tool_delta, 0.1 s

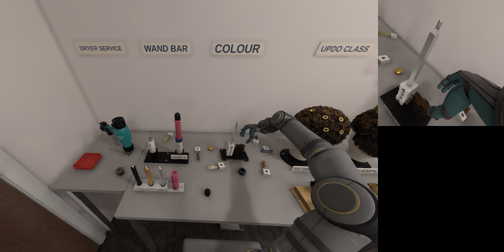R 302 447 519, -22 98 -1, -13 -2 99, 43, tips 12 12 104, 18 66 105, 3 68 105. Base. Camera 577, 0 58 82, 100 0 0

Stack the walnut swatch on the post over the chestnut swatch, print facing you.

R444512501501455456501t500500500i500500500m500500500 B500500500
